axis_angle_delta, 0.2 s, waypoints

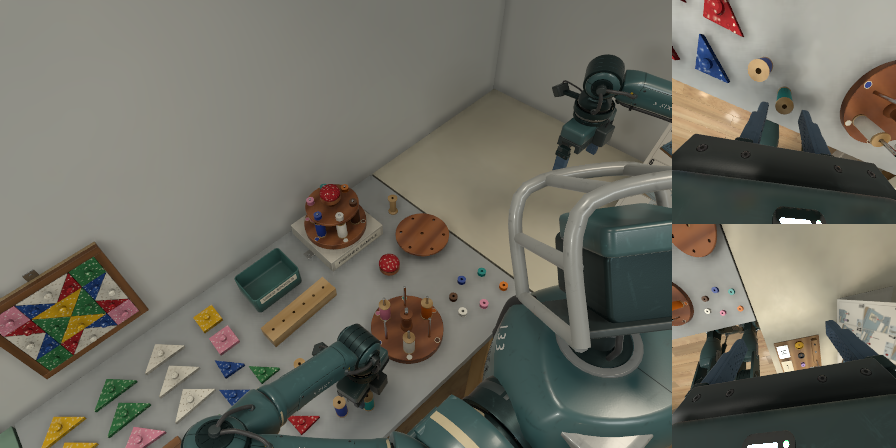R 302 -419 304, 0 0 -100, 0 -100 0, 110. L 305 185 81, 0 0 -100, 26 -97 0, 43. Base. Camera -31 387 1089, 55 -33 -77, -63 -77 -12

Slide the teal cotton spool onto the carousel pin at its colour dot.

right position: 0.0 0.0 0.0
left position: 0.1 0.0 -3.2; rotation: -0.31 -0.15 -0.94 0.6
base: 0.0 0.0 0.0
